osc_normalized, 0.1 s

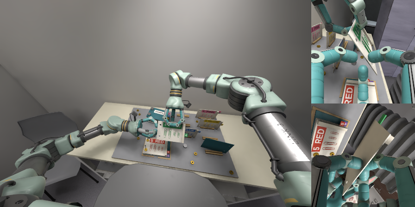R 428 -25 197, -68 0 -73, -73 0 68, 0, tips 0 -9 132, 5 5 132, -6 5 132. L 415 49 171, -1 -100 0, -76 1 65, 20, tips 0 18 133, 16 -9 133, -15 -9 133. Base. Camera 110 14 628, 74 11 -67, 15 -99 0

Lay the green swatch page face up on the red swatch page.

[0.000, 0.000, 0.000, 0.000, 0.000, 0.000, 0.80, 0.000, 0.000, 0.000, 0.000, 0.000, 0.000, 0.000, 0.000, 0.000, -0.001, -0.005, 0.003, 0.000, 0.000, 0.000, 0.84, 0.000, -0.018, -0.001, -0.020, 0.008, 0.001, 0.015, 0.008, 0.001, 0.000, 0.000, 0.000]
